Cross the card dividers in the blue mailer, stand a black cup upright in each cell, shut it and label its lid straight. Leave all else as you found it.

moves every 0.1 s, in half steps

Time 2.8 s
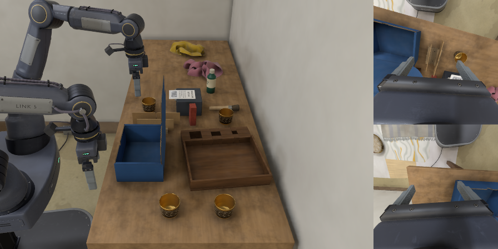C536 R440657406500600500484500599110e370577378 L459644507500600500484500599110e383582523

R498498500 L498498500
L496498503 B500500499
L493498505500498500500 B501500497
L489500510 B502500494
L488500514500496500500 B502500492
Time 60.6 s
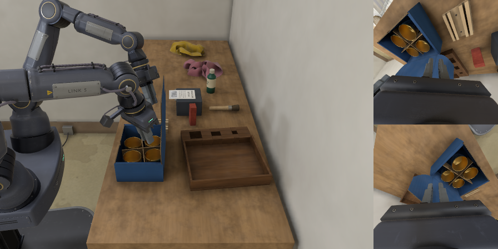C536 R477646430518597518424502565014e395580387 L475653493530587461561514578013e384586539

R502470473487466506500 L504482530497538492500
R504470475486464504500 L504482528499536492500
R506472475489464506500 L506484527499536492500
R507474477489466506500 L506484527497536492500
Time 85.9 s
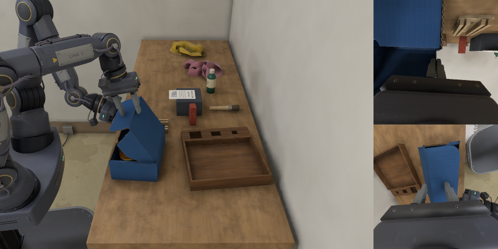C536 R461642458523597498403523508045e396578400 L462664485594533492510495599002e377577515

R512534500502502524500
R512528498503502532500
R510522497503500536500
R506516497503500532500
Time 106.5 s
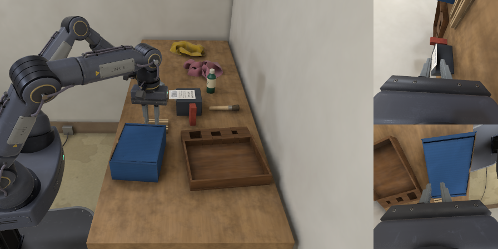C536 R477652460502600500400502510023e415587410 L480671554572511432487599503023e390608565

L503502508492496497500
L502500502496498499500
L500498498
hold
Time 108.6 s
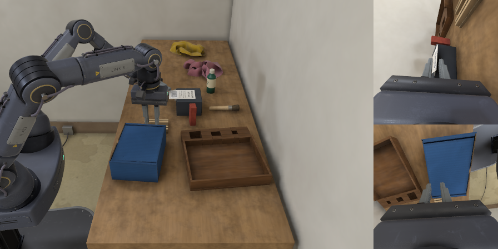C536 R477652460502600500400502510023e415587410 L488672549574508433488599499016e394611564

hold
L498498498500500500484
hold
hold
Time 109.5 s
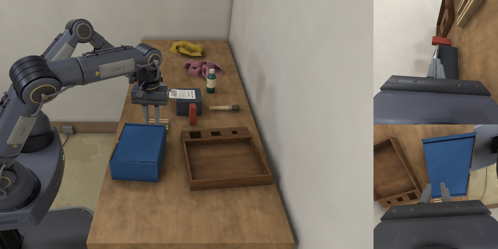C536 R477652460502600500400502510023e415587410 L488670549573508433488599499000e394611564

L503434492
L497434478
L482450446500502500500e480456471
L467468416500504500500
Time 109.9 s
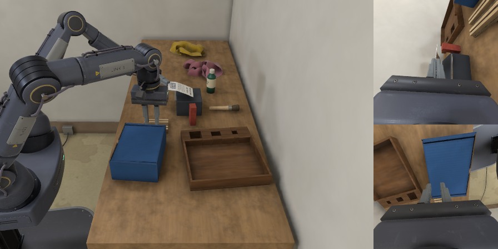C536 R477652460502600500400502510023e415587410 L487659543573509432487599499000e389602559

L459482401500504500500
L457488397500506498500
L459494397
L461498399502504500500
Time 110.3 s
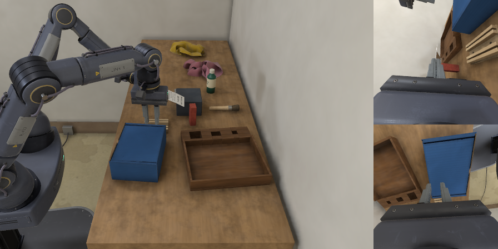C536 R477652460502600500400502510023e415587410 L477656519571508430488599499000e383594554

L459500399502506500500
L459502397500506500500
L461502399
L461504397500504500500
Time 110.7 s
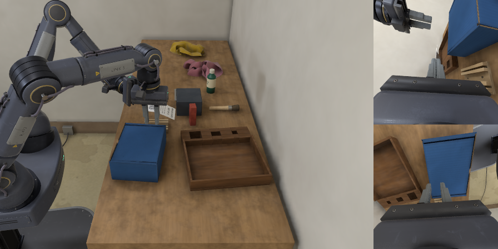C536 R477652460502600500400502510023e415587410 L468657497569508428488599500000e381590550

L461504397500506500500
L461504399
L459506399500504500500
L462508407500504500500
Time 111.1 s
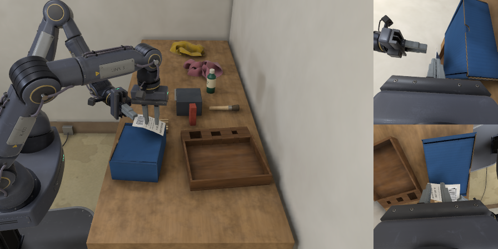C536 R477652460502600500400502510023e415587410 L459659475567508426488599500000e384589545

L468510422500504500500
L475510439
L484508462500502500500
L489504479
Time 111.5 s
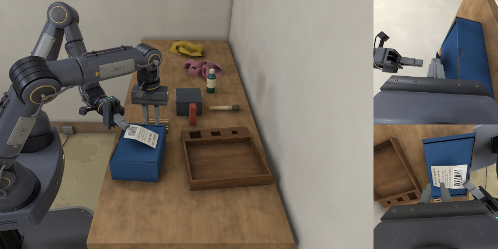C536 R477652460502600500400502510023e415587410 L455661465565508425488599501000e389589541

L495500491
hold
hold
hold
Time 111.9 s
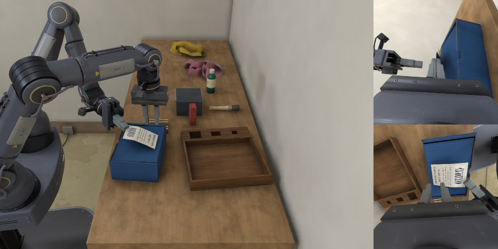C536 R477652460502600500400502510023e415587410 L454661463565508425488599501000e390590540

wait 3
L498500500
hold
hold
L498498500
hold
R498502500 L498500500
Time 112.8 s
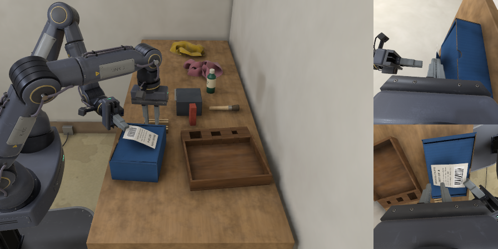C536 R477652460502600500400502510023e415587410 L454661464565508425488599501000e390590541

R498518498 L494508499
R499538496500498498500 L488518500500500502500
R501554494499498496500 L488520502
R501560494501498496500 L492516501
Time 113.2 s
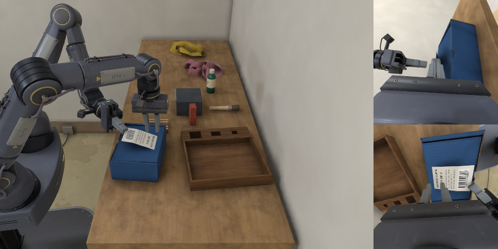C536 R477661459503600500400503509023e416588410 L453664464565509425487599501000e392591541

R501558494 L494514499
R501548494500498498500 L496508499
R500534498 L496504501
R498522500
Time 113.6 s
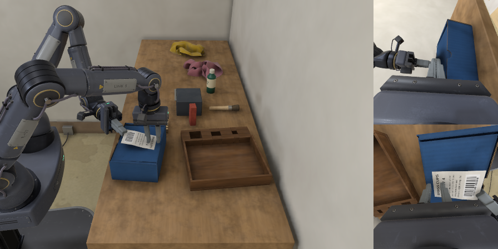C536 R477671458504600500400504507023e418589410 L452666464565509425487599501000e394592541

R498516498
R498512498
hold
hold
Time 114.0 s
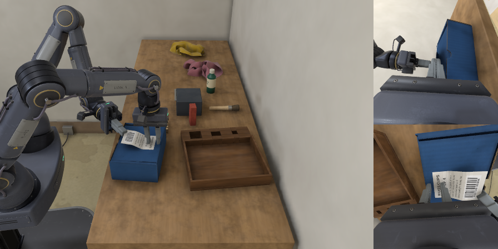C536 R477671458504600500400504507023e418589410 L452666464565509425487599501000e394592541

L498496498
L498492498500502500512
hold
hold
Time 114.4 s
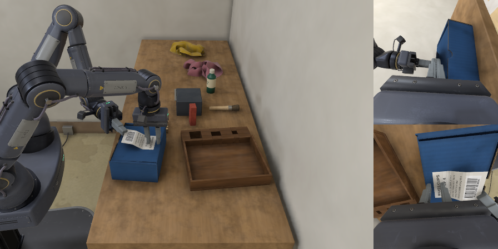C536 R477672458504600500400504507023e418589410 L452666464565510424486599501002e393592541

hold
L498498498500500500500
hold
L498498500
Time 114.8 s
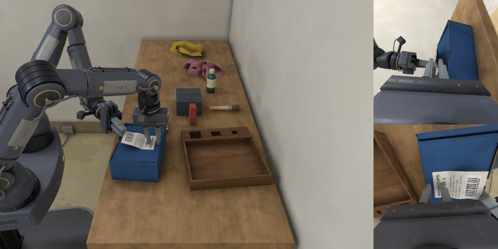C536 R477672458504600500400504508023e418589410 L452665464565510424486599501012e393592541

L490498512
R498506498 L481494523500500500504
R492492497500500500500 L477484534
R482478499500500502500 L481474539500500500511
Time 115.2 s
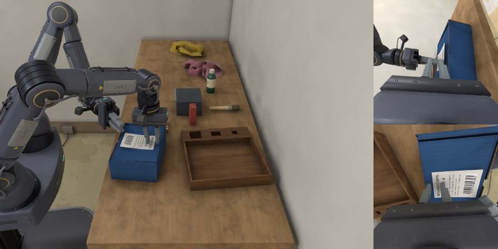C536 R476671458503600500400503508023e418589409 L449663470565510424486599501022e388590543

R454476503501500504500 L488462540
R432488504501500504500 L494454541500500500506
R430500502 L498456539
R440506503500500502500 L501462534
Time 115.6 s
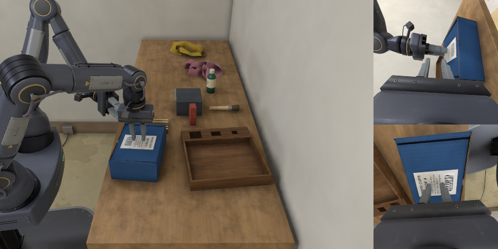C536 R463669459501600500400501508023e411585406 L448654479565510424486599501029e373584544

R464514501 L501476520
R486520500 L499486510
R498520498 L499494504
R498514498
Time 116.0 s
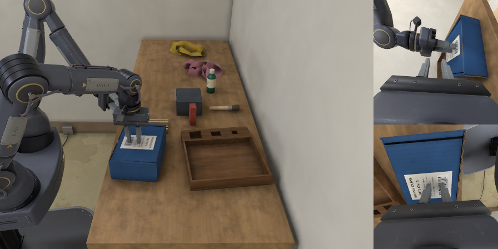C536 R460672460501600500400501508023e410584406 L448652481565510424486599501029e369582544

R498510500500500498500
R498510500499500496500 L500498498
R498510500499500496500
R498510498500500498500
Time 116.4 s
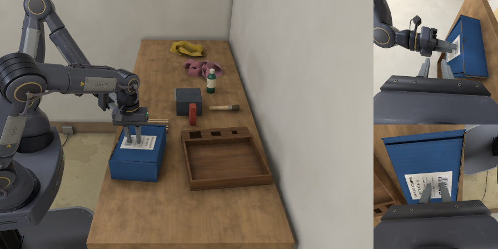C536 R460672460504600500400504508023e409584406 L448652481565510424486599501029e369582544

R498510498500500498500
R498506498
R498490498
R497468496500500502500
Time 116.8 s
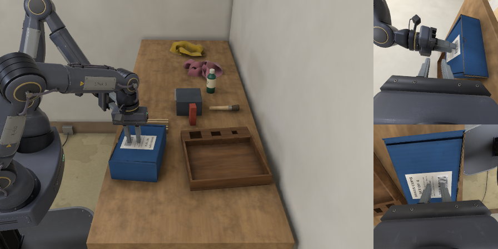C536 R460671459504600499400504508023e409583406 L448652481565510424486599501029e369582544

R492440487
R486426472500500502500
R480424459
R479428453
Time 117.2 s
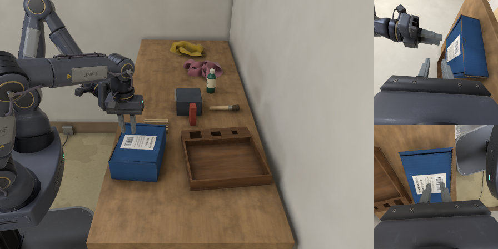C536 R457655453503600500400503508023e402580400 L448652481565510424486599501029e368582544

R479438455
R483452464
R489472477
R494484489
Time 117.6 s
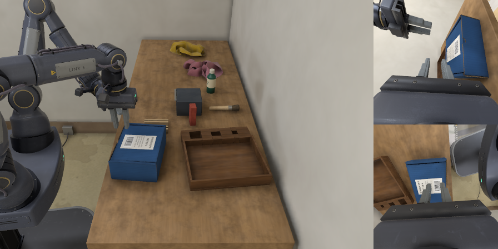C536 R454647446503600500400503508023e395578395 L448652481565510424486599501029e369582544

R497494496
R498496498
hold
hold
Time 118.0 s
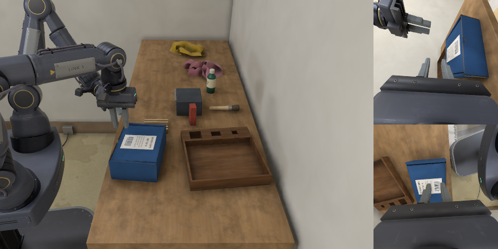C536 R454646446503600500400503508023e394578394 L448652481565510424486599501029e369582544

hold
hold
hold
hold
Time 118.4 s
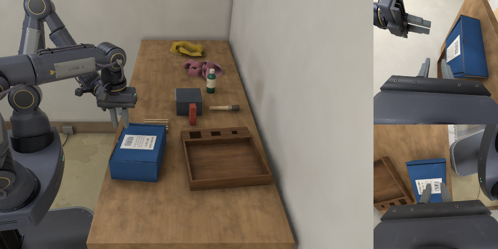C536 R454646446503600500400503508023e394578394 L448652481565510424486599501029e369582544

done
